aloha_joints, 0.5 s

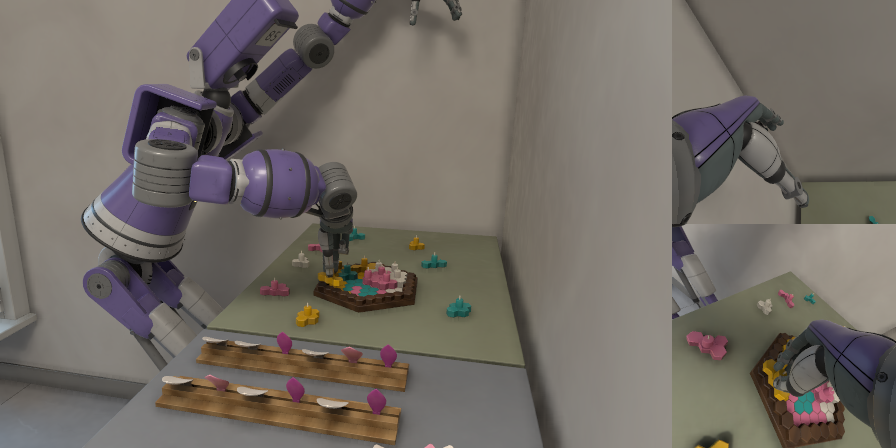R joints 102 77 -81 109 117 -65 -68, 411 -259 867, -1 0 -100, 0 100 0, 7, tips 15 36 125, 24 58 126, 6 59 125, -11 41 60. L joints 156 7 -40 29 42 -98 30, 634 136 1399, 22 -21 -95, -96 -22 -18, 96, tips 15 12 123, 21 -106 124, 4 -106 125, -13 -107 122. Torso joints 370. Base. Camera 507 -1271 1251, -8 96 -27, 100 9 1
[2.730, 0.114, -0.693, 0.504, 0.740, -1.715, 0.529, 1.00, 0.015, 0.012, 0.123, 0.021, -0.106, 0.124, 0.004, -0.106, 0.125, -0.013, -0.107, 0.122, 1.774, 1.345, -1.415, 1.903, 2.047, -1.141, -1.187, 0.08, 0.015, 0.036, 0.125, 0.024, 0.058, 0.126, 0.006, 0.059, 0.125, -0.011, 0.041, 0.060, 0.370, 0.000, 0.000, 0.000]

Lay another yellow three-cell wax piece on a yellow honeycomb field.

[2.738, 0.110, -0.693, 0.489, 0.740, -1.711, 0.524, 1.00, 0.015, 0.012, 0.123, 0.021, -0.106, 0.124, 0.004, -0.106, 0.125, -0.013, -0.107, 0.122, 1.799, 1.284, -1.436, 1.853, 2.037, -1.130, -1.175, 0.00, 0.016, 0.042, 0.123, 0.024, 0.055, 0.125, 0.006, 0.057, 0.124, -0.010, 0.041, 0.060, 0.369, 0.000, 0.000, 0.000]
